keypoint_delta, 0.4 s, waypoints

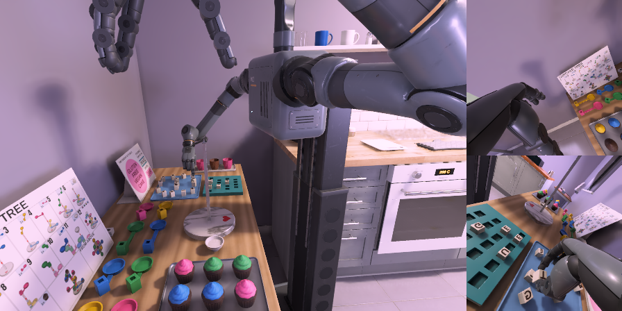R -231 471 1163, 0 100 -1, 0 -1 -100, 6, tips 16 30 123, 25 60 125, 6 45 64, -13 42 57. L -63 -22 282, 0 100 0, 97 0 23, 96, tips 17 13 122, 29 -106 123, 6 -107 125, -18 -107 121. Base. Camera 549, -1 31 95, 100 3 0

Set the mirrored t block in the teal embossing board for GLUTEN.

R539500480491499492512500510t502511497i499489496m500500500r500500500 L500500500 B500500500
